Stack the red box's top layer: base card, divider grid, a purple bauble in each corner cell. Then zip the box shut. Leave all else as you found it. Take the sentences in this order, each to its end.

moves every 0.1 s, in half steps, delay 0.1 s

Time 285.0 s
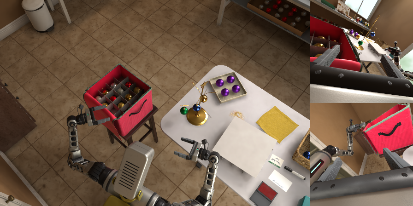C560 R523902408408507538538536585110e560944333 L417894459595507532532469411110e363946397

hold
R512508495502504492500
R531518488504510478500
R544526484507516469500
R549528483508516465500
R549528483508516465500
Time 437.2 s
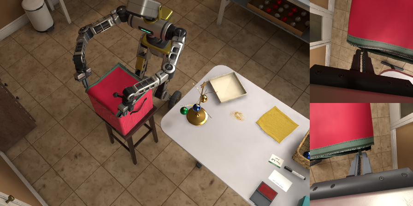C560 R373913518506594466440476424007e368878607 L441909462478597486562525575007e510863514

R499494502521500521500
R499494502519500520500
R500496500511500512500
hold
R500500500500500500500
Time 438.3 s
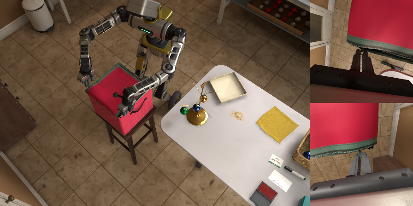C560 R374911521484598487443480420007e373872598 L441909462478597486562525575007e510863514

R534500533526504512500e515486477
R531502530522504511500e512480481
R524502524519504508500e511480484
R520502518515502506500e507480490
R512504510
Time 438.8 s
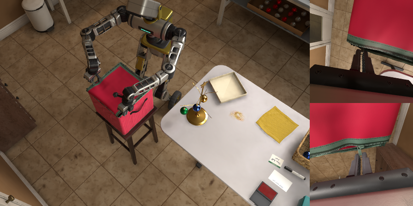C560 R380910528472596506441488420007e376867594 L441909463478597487562525575007e510863514

hold
hold
R513504512504508501500e501494496
R524504524510516503500e504484495 Le498496499
R531502528515520506500e512478487 Le498498499
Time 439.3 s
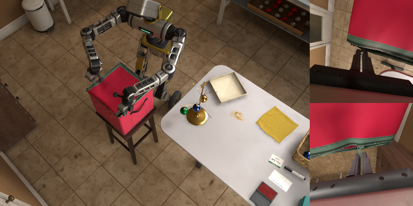C560 R382910530471595510440490421007e376865593 L441909463478597487562525574007e510863514

R531502528517524507500e519478478
R533502531515530505500e518478480
R535504531513532500500e512482489
R536504534509534497500e506484495
R538504534506534493500e499482502
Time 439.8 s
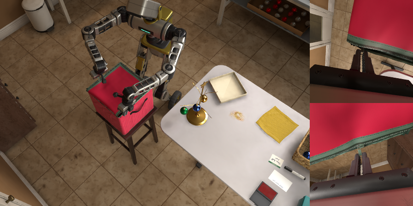C560 R390909538470591528423494437007e379859590 L441909463478597487562525575007e510864514

R540504535504534493500e493488510
R540504535502534492500e493482510
R542504535502534494500e492480512
R540504535501532496500e492480514
R535504529501526498500e495482511
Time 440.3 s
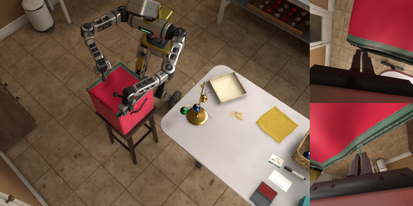C560 R399909547484591538407499463007e378854592 L441909463478597487562525575007e510863514

R527504523502520499500e495488511
R517504513e499494504
R507504504501504498500
hold
hold
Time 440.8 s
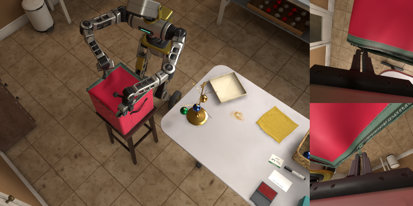C560 R405909552490591540403499477007e377851594 L441909463478597487562525575007e510864514

R513504512501502498500e499490504
R528504525501504498500e497482510
R541504539e497482510
R547504545
R548504548
